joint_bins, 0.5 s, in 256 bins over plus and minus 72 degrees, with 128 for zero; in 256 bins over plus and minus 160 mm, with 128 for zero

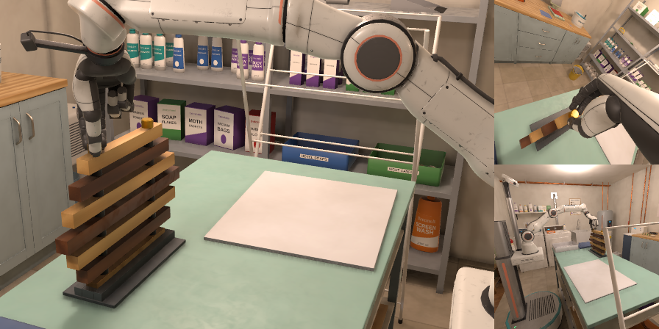R joints -10 47 42 -60 90 42, 843 31 312, 0 1 -100, 58 -81 0, 16, tips 22 49 176, 34 86 178, 9 85 177, -15 61 79, -31 60 72. Torso joints 575. Base. Camera 220 930 664, 32 -88 -34, -94 -35 2

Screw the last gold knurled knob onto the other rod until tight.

128 128 128 129 128 127 37 128 119 131 129 132 129 128 132 129 128 128 128 128 128 128 128 128 128 128
